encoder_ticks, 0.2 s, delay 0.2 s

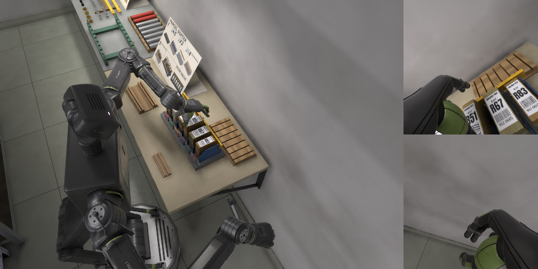R joints 109 68 -105 108 -108 61 -135, 522 -323 262, 2 1 -100, 100 1 2, 26, tips 15 26 125, 24 67 125, 6 67 125, -10 40 66, -22 39 59. L joints 88 72 -94 136 45 -82 86, 422 284 201, 6 2 -100, -95 -31 -6, 96, tips 14 16 121, 21 -109 123, 5 -110 125, -10 -38 59, -21 -38 54. Torso joints 436. Base. Camera 249 -611 1326, 13 58 -81, 98 -20 1
3287,2825,849,3273,818,2738,507,26,15,26,125,24,67,125,6,67,125,-10,40,66,-22,39,59,3050,2872,981,3591,2560,1120,3023,96,14,16,121,21,-109,123,5,-110,125,-10,-38,59,-21,-38,54,436,0,0,2048

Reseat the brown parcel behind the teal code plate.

3288,2826,850,3274,819,2739,506,26,15,26,124,24,68,125,6,67,125,-10,40,66,-21,39,59,3052,2868,981,3593,2560,1113,3022,96,13,16,122,22,-111,123,5,-110,124,-10,-39,58,-20,-38,54,436,0,0,2048
